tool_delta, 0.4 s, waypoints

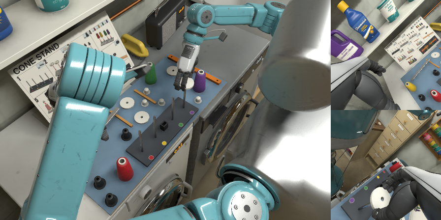R 70 688 652, -1 100 1, -47 1 -88, 51, tips 15 13 124, 21 78 125, 4 79 125. L -162 430 308, 0 100 0, 78 0 -62, 96, tips 15 12 123, 21 -106 124, 4 -106 125. Base. Camera 859, 0 79 61, 100 0 0

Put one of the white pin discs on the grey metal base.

R500502509500499500485t500505501i500497500m500498500 L500500500500500500500 B500500500
